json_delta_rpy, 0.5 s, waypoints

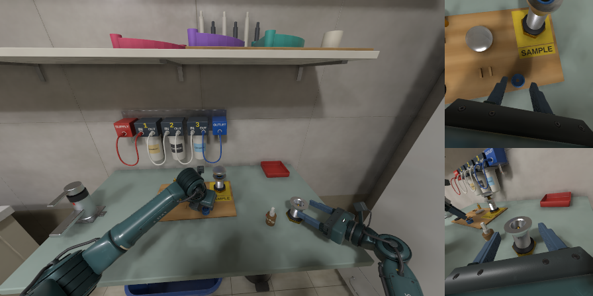R 470 -366 75, 85 49 -18, 49 -87 -1, 79. L 545 12 59, 40 -15 -91, -41 -91 -3, 47. Base. Camera 121 -10 522, 89 -10 -45, -11 -99 0

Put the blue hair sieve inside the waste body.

{"right": {"position": {"x": 31.4, "y": 17.9, "z": -33.0}, "grip": 0.57}, "left": {"position": {"x": 10.1, "y": -3.4, "z": -22.7}, "rotation": {"roll": -0.1, "pitch": -0.1, "yaw": 0.0}}, "base": {"forward": -0.2, "left": -0.1, "turn_left": 0.0}}
